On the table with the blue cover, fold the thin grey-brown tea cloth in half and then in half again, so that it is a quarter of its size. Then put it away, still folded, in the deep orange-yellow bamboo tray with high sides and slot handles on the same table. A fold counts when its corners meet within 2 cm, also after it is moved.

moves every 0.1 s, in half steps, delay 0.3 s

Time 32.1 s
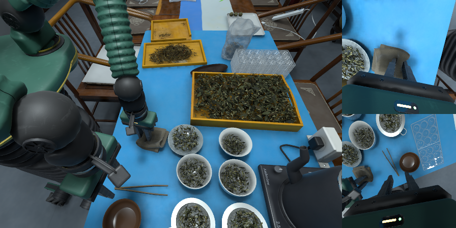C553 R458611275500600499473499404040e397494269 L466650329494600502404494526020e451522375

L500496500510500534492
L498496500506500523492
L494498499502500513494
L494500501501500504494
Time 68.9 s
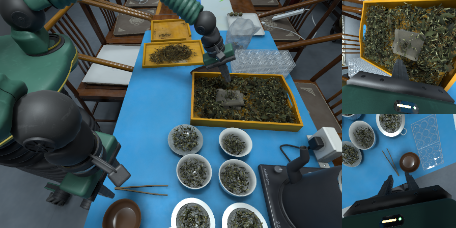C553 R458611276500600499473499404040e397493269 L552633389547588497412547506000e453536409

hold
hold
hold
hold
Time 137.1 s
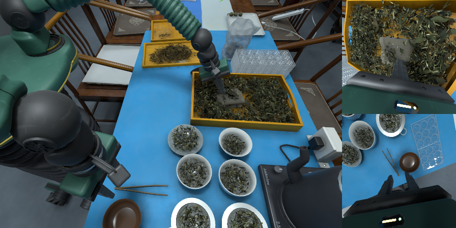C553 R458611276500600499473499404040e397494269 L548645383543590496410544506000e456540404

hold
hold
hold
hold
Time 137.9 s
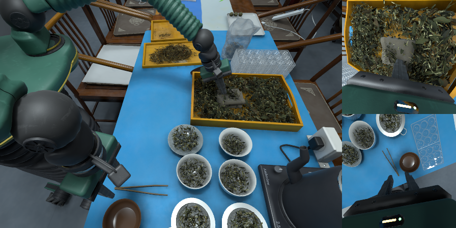C553 R458611276500600499473499404040e397494269 L549645383544590496410544506000e456541404

hold
hold
hold
hold
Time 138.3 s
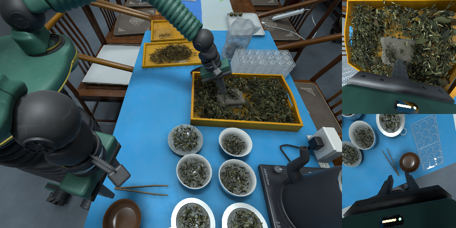C553 R458611276500600499473499404040e397494269 L549645383544590496410544506000e456541404

hold
L500492498
L502488498
L502482498
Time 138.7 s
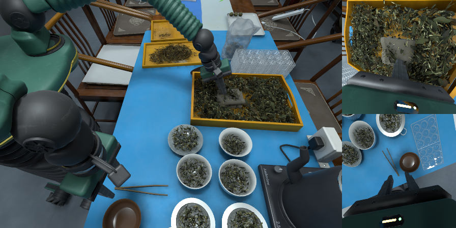C553 R458611276500600499473499404040e397494269 L549645383544590496410544506000e456541404

L505476495
L519464485501500496500
L536456472502500492500
L550464463500500490500
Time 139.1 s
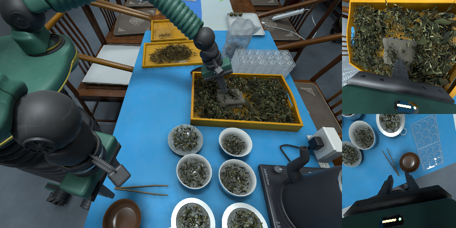C553 R458611276500600499473499404040e397494269 L550642382544590496410544506000e456540404

L557482460500500490500
L546498470500500492500
L532502484
L513500494
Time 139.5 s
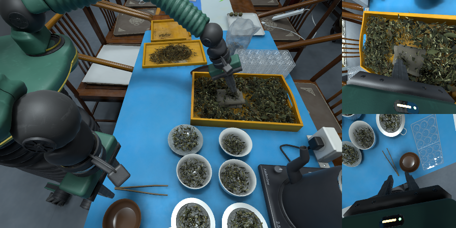C553 R458611276500600499473499404040e397494269 L560636375549587496413549506000e458544397

L503498496
hold
L498496500500500498500
hold
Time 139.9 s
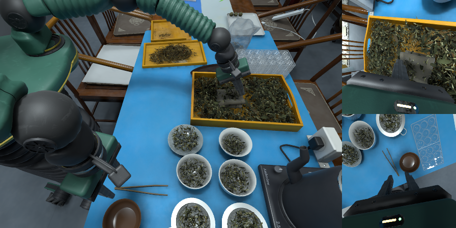C553 R458611276500600499473499404040e397494269 L565637373550586496414550506000e459550394

hold
hold
hold
L496496499
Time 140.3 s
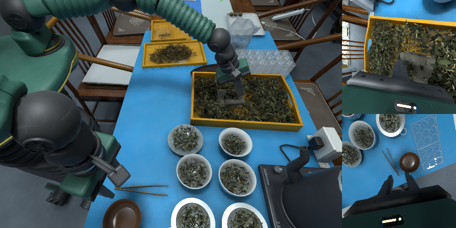C553 R458611276500600499473499404040e397494269 L565637373551586496414551506000e459549394

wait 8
L498506498
L501514496
L499518494
L498514491
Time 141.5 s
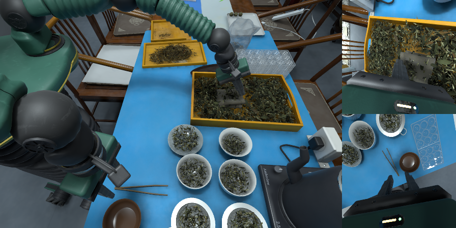C553 R458611276500600499473499404040e397494269 L565637373551586496414551506000e459550393

L498510489
L496510487
L494508487
L496502487
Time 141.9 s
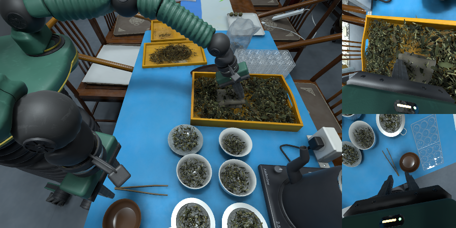C553 R458611276500600499473499404040e397494269 L565641372551586496414551506000e459554392

L497498485
L497496485
L495496485
L494494487
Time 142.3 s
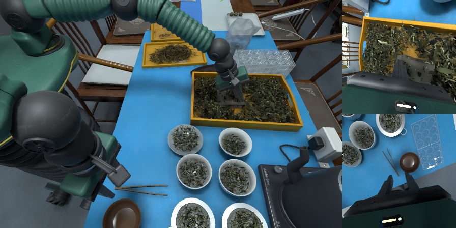C553 R458611276500600499473499404040e397494269 L565643369551586496414551506000e460555390

L496490489
L498484491
L498482491
L495480493
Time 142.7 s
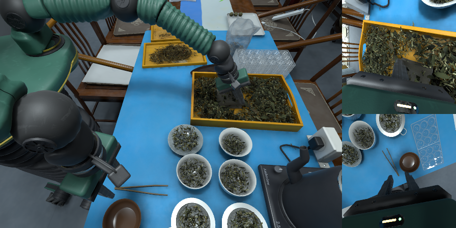C553 R458611276500600499473499404040e397494269 L565643366551586496414551506000e460554388

L494476497
L493474503
L493482503
hold
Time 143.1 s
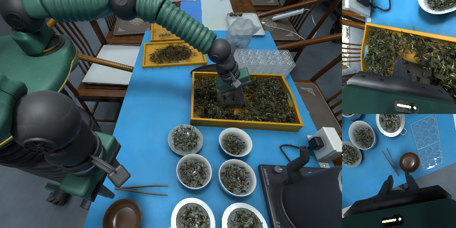C553 R458611276500600499473499404040e397494269 L565640365551586496414551506000e459551388

hold
hold
hold
hold
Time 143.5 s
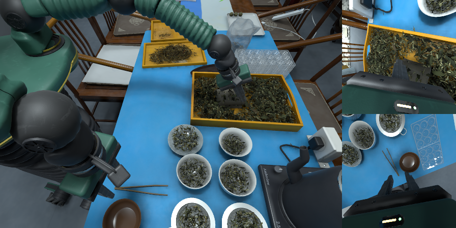C553 R458611276500600499473499404040e397494269 L564638365551586496414551506000e459549389

hold
L492470500500500502500
L483444503501500504520e495466517
L461418511501500506500e486428532
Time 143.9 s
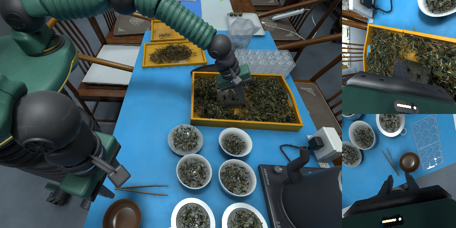C553 R458611276500600499473499404040e397494269 L564638365551586496414551506000e459549389

L435408518500500510540e471404543
L412410522500500512531e459392545
L398422523500500512540
L389438526500500512532
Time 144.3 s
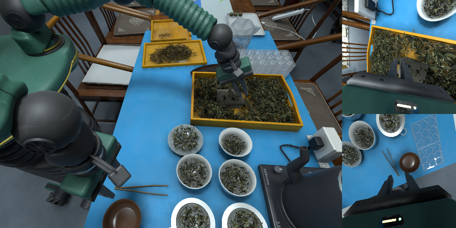C553 R458611276500600499473499404040e397493269 L559626367548588497413548506026e456534395

L385452525501500515540
L388468519501500515534
L397478515500500512500
L417490510500500510500
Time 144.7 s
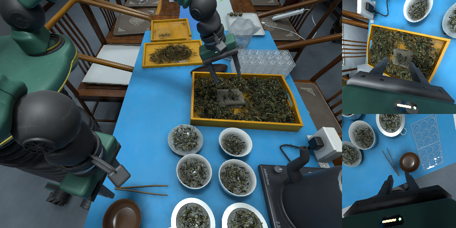C553 R458611276500600499473499404040e397494269 L538611372542591497409542506084e443512403

L438496506500500508500
L465498501
hold
hold
